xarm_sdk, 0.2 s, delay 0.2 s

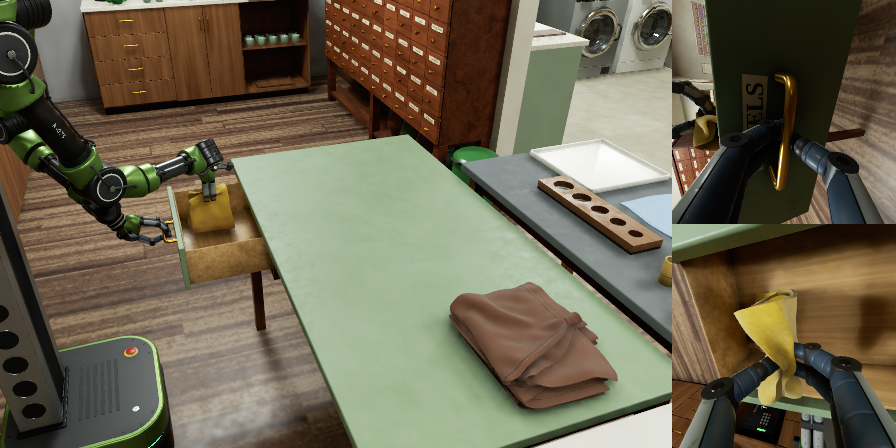R 492 169 805, 0 26 -96, -2 -96 -26, 4, tips 0 -10 143, 12 10 145, -12 11 145. L 344 147 704, 93 -1 -37, -37 0 -93, 0, tips 0 5 144, 12 1 145, -12 0 144. Base. Camera 321 -1504 1687, 29 80 -52, 94 -34 0
right.set_servo_cartesian([491.6, 168.6, 804.9, -164.7, 0.3, -0.9])
right.set_gripper_position(25)
right.move_thumb(0.0, -10.3, 143.1)
right.move_index(11.5, 9.9, 145.4)
right.move_middle(-11.5, 11.1, 145.4)
left.set_servo_cartesian([343.6, 147.0, 703.8, -111.6, -0.1, -90.8])
left.set_gripper_position(0)
left.move_thumb(0.0, 5.1, 143.6)
left.move_index(11.5, 0.6, 144.7)
left.move_middle(-11.5, -0.5, 143.7)
base.move(0.0, 0.0, 0.0)

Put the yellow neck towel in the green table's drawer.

right.set_servo_cartesian([490.9, 140.4, 785.8, -163.7, 0.0, -0.9])
right.set_gripper_position(0)
right.move_thumb(0.0, 5.0, 135.2)
right.move_index(11.5, -2.5, 139.4)
right.move_middle(-11.5, -2.5, 139.7)
left.set_servo_cartesian([342.9, 147.0, 705.4, -111.8, 0.0, -90.8])
left.move_thumb(0.0, -12.5, 134.1)
left.move_index(11.5, 11.9, 137.4)
left.move_middle(-11.5, 8.7, 139.1)
base.move(-0.1, 0.1, 0.0)
